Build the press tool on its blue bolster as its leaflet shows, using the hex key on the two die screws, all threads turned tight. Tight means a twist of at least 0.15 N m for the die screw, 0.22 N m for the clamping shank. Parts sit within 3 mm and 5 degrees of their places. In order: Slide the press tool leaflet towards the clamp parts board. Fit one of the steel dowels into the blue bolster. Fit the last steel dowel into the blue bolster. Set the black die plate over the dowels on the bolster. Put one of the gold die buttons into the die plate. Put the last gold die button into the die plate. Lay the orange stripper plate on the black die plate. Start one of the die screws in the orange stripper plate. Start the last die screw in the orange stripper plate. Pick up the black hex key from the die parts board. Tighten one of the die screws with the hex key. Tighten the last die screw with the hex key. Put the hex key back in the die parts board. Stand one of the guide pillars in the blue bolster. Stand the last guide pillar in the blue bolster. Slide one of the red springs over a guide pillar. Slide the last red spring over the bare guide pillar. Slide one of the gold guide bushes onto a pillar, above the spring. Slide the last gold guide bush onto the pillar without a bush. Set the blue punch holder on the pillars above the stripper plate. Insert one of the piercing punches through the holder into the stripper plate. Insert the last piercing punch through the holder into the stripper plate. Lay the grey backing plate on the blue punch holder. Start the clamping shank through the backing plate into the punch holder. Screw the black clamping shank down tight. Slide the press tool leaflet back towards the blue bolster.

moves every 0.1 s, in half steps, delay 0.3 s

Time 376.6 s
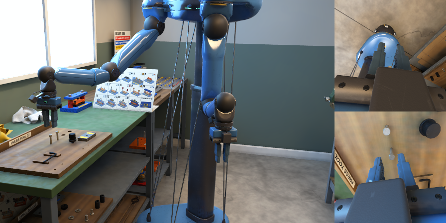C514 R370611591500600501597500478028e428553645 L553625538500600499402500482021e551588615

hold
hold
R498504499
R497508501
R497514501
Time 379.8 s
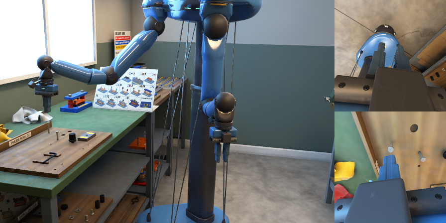C514 R355600624497600498597503478000e425561662 L553624538500600499402500482021e551588615

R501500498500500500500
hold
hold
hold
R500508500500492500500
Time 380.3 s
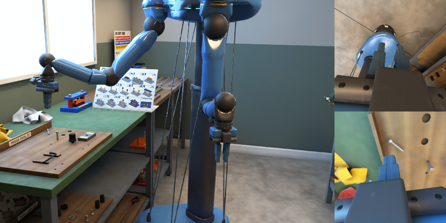C514 R352599634495600498597505478000e424564668 L553624538500600499402500482021e551588615

R502520496501484498524
R502532492503476499500
R501538489503468499500
R501542489503466499500
R501542489501466498500
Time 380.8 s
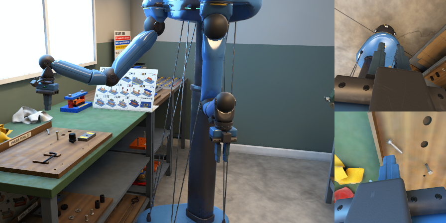C514 R352602633496600498599504486000e424564668 L553624538500600499402500482021e551588615

R503544490502466496500
R503542490502464496500
R503542490501464498500
R501542489501466498500
R502534492501474498500
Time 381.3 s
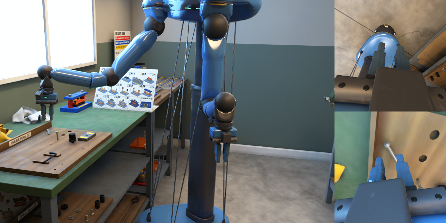C514 R352614630498600499598502519024e425563667 L553624538500600499402500482021e551588615

R501522494500482500500
R499510497500490500500
hold
hold
hold
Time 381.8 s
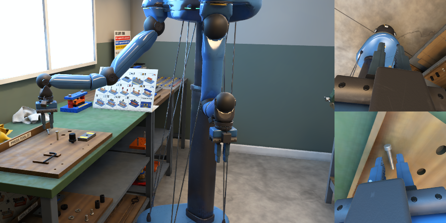C514 R353623628500600500590500543024e424562665 L553624538500600499402500482021e551588615

R502504501
R501512503
R501520503500502500500
R499526502
R500522500
R500514500
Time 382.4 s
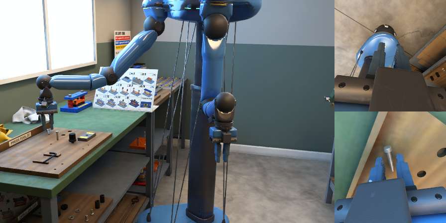C514 R353625629500600500590500543024e424562665 L553624538500600499402500482021e551588615

R500506500
hold
hold
R500502500500500500476
hold
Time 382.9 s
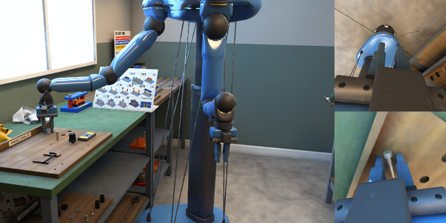C514 R353629629500600500591500542024e423561665 L553624538500600499402500482021e551588615

hold
hold
hold
hold
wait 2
R500490500 L489496503497500501500
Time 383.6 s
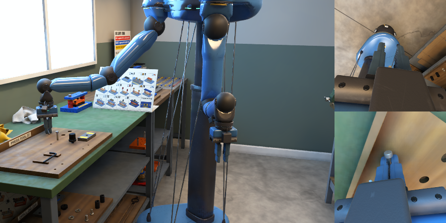C514 R353629629500600500591500542006e423561665 L553624538500600499402500482021e551588615

R500478500500498500500 L473492508496502503500
R506464497497488501500 L450488514493504505500
R516458495494476503500 L431482520492504507500
R523466492492470503500 L413476529493506512500
R523478490492466503500 L400474531495508518500
R523486490493464505500 L395474533499508520500
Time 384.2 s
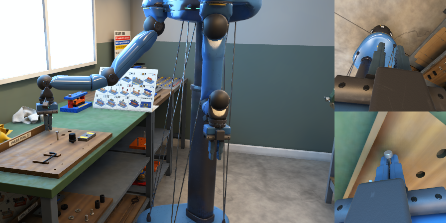C514 R354624628499600498588502548006e424563666 L545623540497600495401497483021e551588618

R523490490492466507500 L395474533500510522507
R523492490492466507500 L394474535503510524500
R523492490493464505500 L394472535508510524500
R523492490492464507500 L393470536512512524500
R522492489494466508500 L394472539515514524500
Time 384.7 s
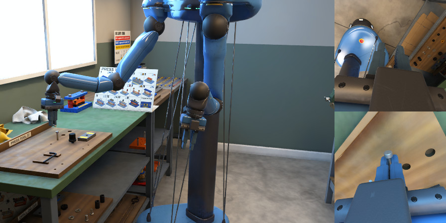C514 R360619625496599490568510573006e432569669 L517616549481598494402480491021e554588623

R523492490494466508500 L394472539518514521500
R523492490493466510500 L395470537519514519500
R523492490493466510500 L396470538520514517500
R523492490494466511500 L395470540521514516500
R523492490494466511500 L398470539523512512500
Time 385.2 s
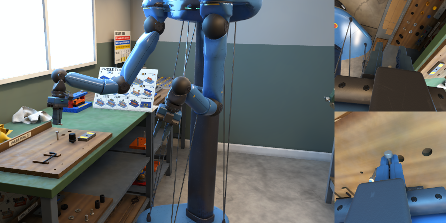C514 R367616622493598481538520590006e438574671 L488608560462592509408462499028e552588615

R523492490494466511500 L398470539524512510500
R522490489493468512500 L398470539523512508500
R523492490493468512500 L398470539525512504500
R523492490493466512500 L401470538525510500500
R523492490495466513500 L402470536525510495500
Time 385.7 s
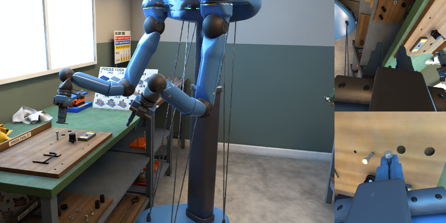C514 R373614619490596473505527596006e445578674 L460600571455583533412452501028e540587603

R523492490494468515500 L404470537526508489500
R523492490494468515500 L404472540526508484500
R523490490496468516500 L404478545524506485500
R523490490496468516500 L408486546521504491500
R523492490496468516500 L419498550518504496500
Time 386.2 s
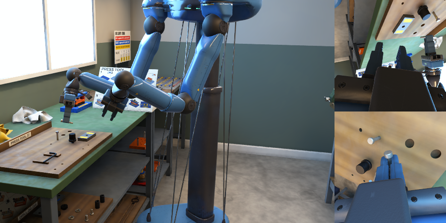C514 R379612616487593464471531591006e451581677 L433593582464575556409458498028e519580591

R525492491495468518500 L435510550514504499500
R525490491495470518500 L462516539509502500500
R525490491497470519500 L481514524
R523490490497470519500 L493508510
R523490490497470519500 L499502502
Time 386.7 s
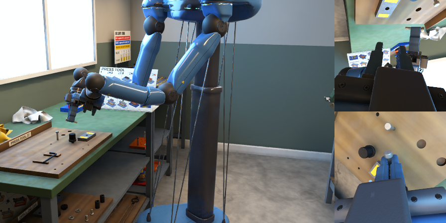C514 R386610614485589457440526576006e457584680 L412592596473566569406465496028e500569588

R523490490496470520500
R523492490496470520500
R523492490498470521500 L500500500
R525490491498472521500
R523490490498472521500
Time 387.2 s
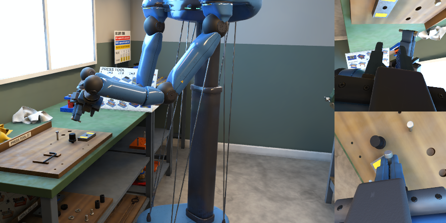C514 R392607611482584449417515554006e464586683 L411594598472566570407465496028e499568589

R523490490497472523500
R523490490497472523500
R524492492497472523500
R523490492499472524500
R523490490499474524500
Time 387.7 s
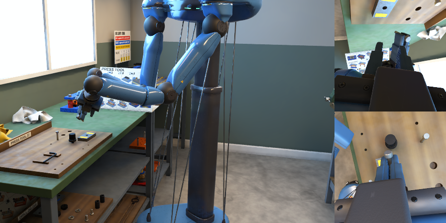C514 R399605608479579442404496529006e470587687 L411594598472566570407465496028e499568589

R523490490499474524500
R523492492499476524500
R520492492498480521500
R514494494499486515500
hold
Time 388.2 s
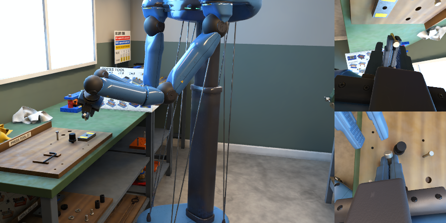C514 R405602605478573436404474504006e475588691 L411594598472566570407465496028e499568589

R502498501501498503500
hold
R500500500
hold
hold
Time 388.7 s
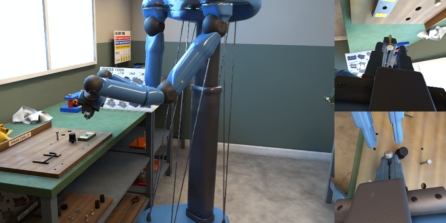C514 R408601604476571433407464495006e478588693 L411594598472566570407465496028e499568589

L500500504
L499504511
L496510516
L494514520
L494512515
L496508512
hold
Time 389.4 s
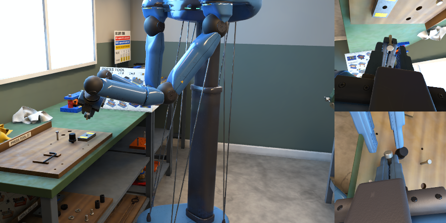C514 R408601604476571433407464495006e478588693 L410595600472566570407465496028e499569590

hold
L500500500499500502472
L500500500
hold
hold
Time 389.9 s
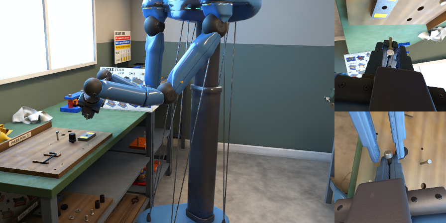C514 R408601604476571433407464495006e478588693 L409597602472566570407465496028e499569592

hold
hold
hold
hold
R500500500500500500515
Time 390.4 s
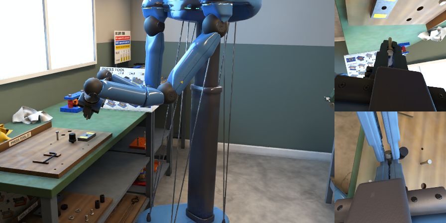C514 R408601604476571433407464495006e478588693 L409597602471566569407464496012e499569592

hold
hold
hold
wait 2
R502494505
R505486512
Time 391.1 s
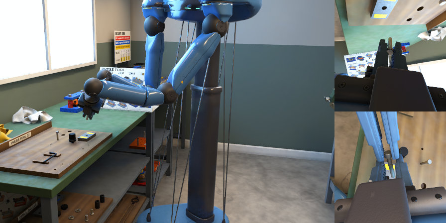C514 R408601604476571433407464495021e478588693 L409597602471566569407464496012e499569592

R509474525
R514460539
R519460546501506494500 L504498493
R520472551507514483500 L509498482498500499500
R524492553510520476500 L520496466494500499500
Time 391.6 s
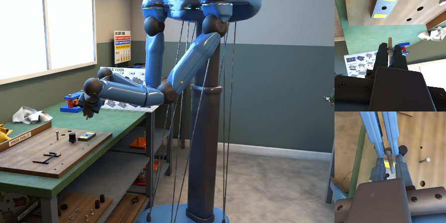C514 R409598607476571433407464495021e479588694 L409597602471566569407464496012e499569592

R527508552511524474500 L532496443489500499500
R527520552513524475500 L544494421487500500500
R528528553515524476500 L552494410480500503500
R528530553514526478500 L552494405476500508500
R528530553514528478500 L551492403475500514500
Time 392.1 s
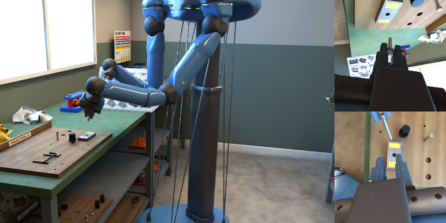C514 R415593621479578441402479507021e482588696 L414597594472569566407464497012e501570589

R528530553514528478500 L552492401472498515500
R528530553513526480500 L552494401470498509500
R529530556515528481500 L553492399469498507500
R528530555516530482500 L553492399470496505500
R528528553516528483500 L552494401470494500500
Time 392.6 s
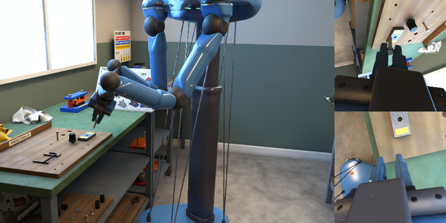C514 R422601636484589456405498531021e490588701 L428595568464579549410456505012e510573584

R528528553516528483500 L553492399471494499500
R528530555515530485500 L555492400473494495500
R528530555516530486500 L555492400472494492500
R528528553518530487500 L555492400473494491500
R528528553517530489500 L558492399477494488500
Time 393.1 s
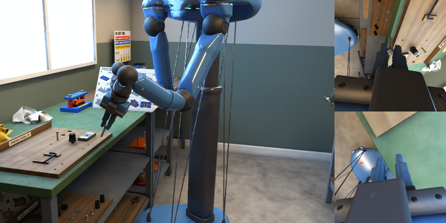C514 R430609651491596473417508556021e498586706 L442593540460588524411456514012e517574578

R529528556517530489500 L557490401481494485500
R529528556518532491500 L558490402484494483500
R525524547517528493500 L557490404488496480500
R518516534512520495500 L559492405493496478500
R509508521506512497500 L558492406499496477500
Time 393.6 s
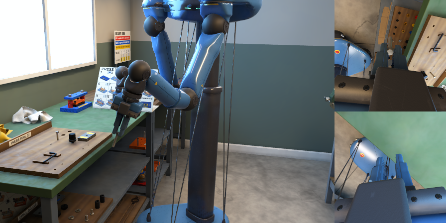C514 R438618666497599490438506578021e507583710 L458591512468595502407468518012e519570569

R503504508 L558490411504498475500
L553490417508500477500
L546492425508500480500
L538492441503500486500
L525494461499500493500
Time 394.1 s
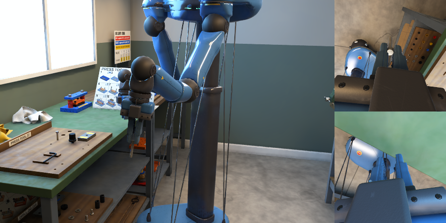C514 R443622674500600499453501588021e511581711 L474588486489599498402489516012e518557553

L513496480497500496500
hold
hold
L499500502
L500500500
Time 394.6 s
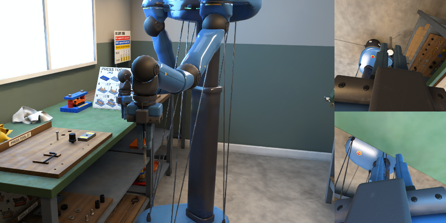C514 R443622674500600499452501588021e511581711 L483587472500600501401500516012e517543542

hold
hold
R500500500
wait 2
B499500498
B496500490
B492499479
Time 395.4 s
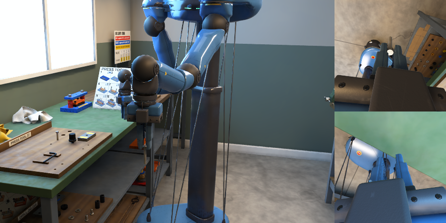C514 R443622674500600499452501588021e511581711 L483587472500600500401500516012e517543542

B487499468
R501500503500500500500 B483499459
B480499450
B477498441
B475498435
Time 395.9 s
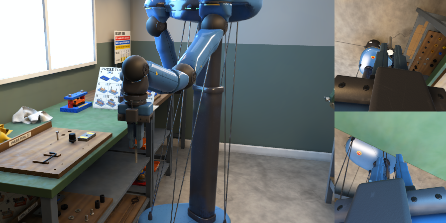C514 R445622681500600500457500591021e516581715 L474588476500600501402500521012e512543545

B473499430
B471499426
R502498501 B469499423
B469499422
B470499423
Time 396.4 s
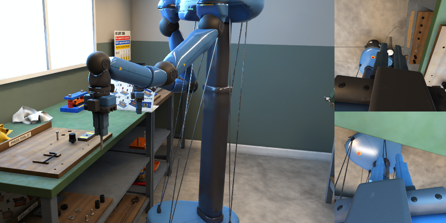C514 R461622709500600500479500598021e537582726 L442587504501600500410500543012e494543562

B471499426
B472499430
B475499435
B478499441
B480499449
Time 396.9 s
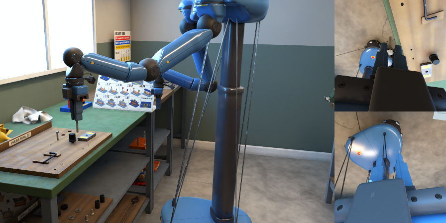C514 R489622738500600499509501600021e567582732 L411587547501600500426500568012e478543587

B483499458
B487499467
B492499478
B496499489
B501499495
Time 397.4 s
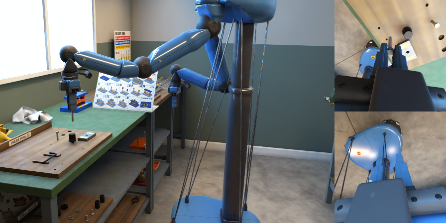C514 R515622753500600499530501595021e589582730 L398587583501600500443500582012e472543608

B505499490
B509497478
B512495467
B516493457
B519492449
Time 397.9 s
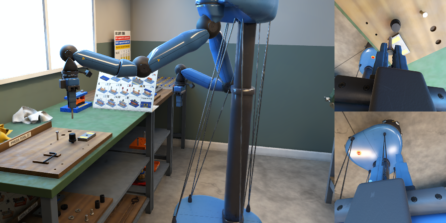C514 R520622756500600500535500594021e593582729 L394587593500600500447500585012e469543614

B522491441
B524490434
B526489429
B528488425
B528488424
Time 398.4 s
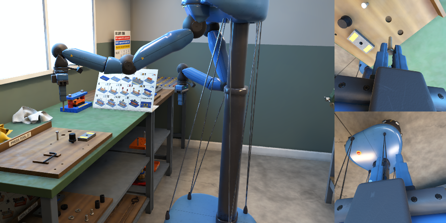C514 R525622770500600500551500586021e592582731 L372587631501600500463500593012e450543638

B528488423
B528488424
B528488426
B526489430
B524490436
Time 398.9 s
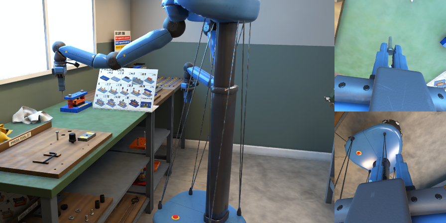C514 R537622790500600500573500568021e590582733 L351587700501600500491500600012e428543685

B521491444
B518493452
B514495460
B511496470
B507497481
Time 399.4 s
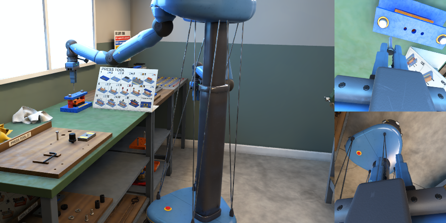C514 R553622805500600499588500547021e590582736 L350587765501600499516501599012e421543731

hold
hold
hold
hold
hold
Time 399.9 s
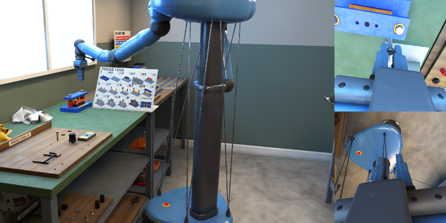C514 R560622809500600499592501538021e590582737 L354587790500600499526501597012e421543748

hold
L496506495
L491514486500498500500
L484524474500496500500
L479530466500496500500
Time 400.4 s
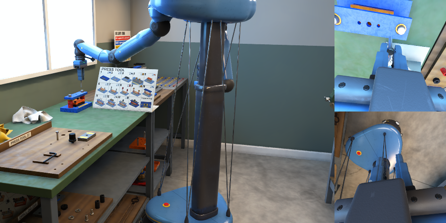C514 R560622808500600500592500538021e590582736 L354587789500600500526500597012e421543748

L483526473500496500500
L488516485
L495508493500498500500
hold
hold
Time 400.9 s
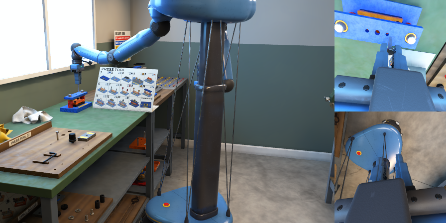C514 R560622808500600500592500538021e590582736 L350593783501600500523500597012e419544745

hold
L501502498
L502506496499500497500
L501508498
L500508500
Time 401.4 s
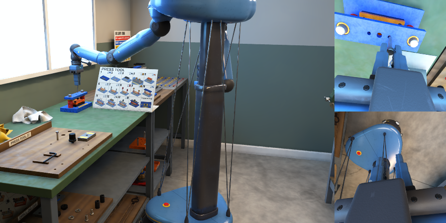C514 R560622808500600500592500538021e590582736 L349595782501600500522500597012e419544744

L502506501
L503504499
L501504498
L500504500
L500502500
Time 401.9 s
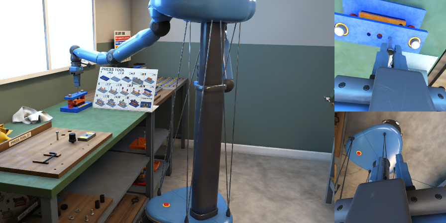C514 R560622808500600500592500538021e590582736 L350597781502600499522500598012e419543744

L500502500
hold
hold
hold
L500504500
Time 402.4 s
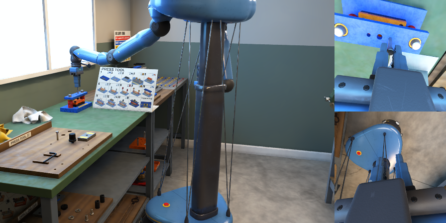C514 R560622808500600500592500538021e590582736 L350598781502600499522500597012e419543744

L500512500
L500522500
L500530500
L500534500
L500534500
L500526500
